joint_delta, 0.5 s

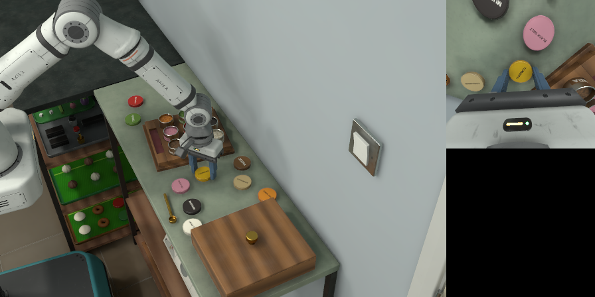R joints 16 47 97 0 35 -59, 605 -159 15, 1 -1 -100, -68 73 -1, 50. Torso joints 544. Base. Camera 319 -1281 1186, 22 70 -68, 94 -33 -4

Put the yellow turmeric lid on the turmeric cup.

R496466504502528502488
